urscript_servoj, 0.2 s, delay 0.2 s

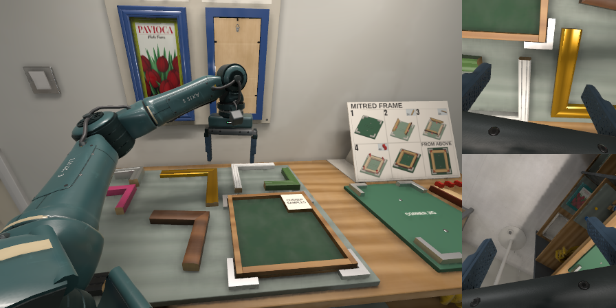R joints 3 141 23 86 -37 111 -164, 323 -355 337, 0 0 -100, 0 100 0, 110. L joints 111 56 -88 85 -80 111 -116, 477 345 147, 0 1 -100, -54 84 1, 110. Torso joints 253. Base. Head 37 24. Camera 103 56 366, 73 56 -40, 61 -79 0
servoj([0.0516, 2.4531, 0.4074, 1.4976, -0.6452, 1.9335, -2.8626]) # right
rq_move(0) # right
servoj([1.9352, 0.9687, -1.5315, 1.4810, -1.3912, 1.9324, -2.0289]) # left
rq_move(0) # left
set_torso([0.253])
set_base([0.000, 0.000, 0.0000])
set_head([0.6544, 0.4159])

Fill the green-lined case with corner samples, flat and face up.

servoj([0.0519, 2.4516, 0.4064, 1.5026, -0.6462, 1.9301, -2.8608]) # right
servoj([1.9471, 1.0002, -1.6134, 1.4508, -1.3991, 1.8658, -2.0646]) # left
rq_move(98) # left
set_torso([0.255])
set_base([0.000, 0.000, 0.0003])
set_head([0.6531, 0.4159])
